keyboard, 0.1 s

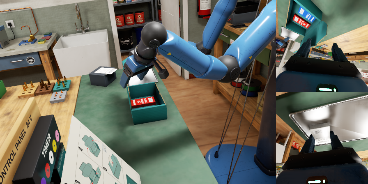R -57 569 1424, -42 90 -4, 10 0 -100, 52. L -62 358 785, -39 80 45, -76 0 -65, 70. Base. Camera 1493, -5 46 88, 99 11 0

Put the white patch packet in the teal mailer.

R> x3
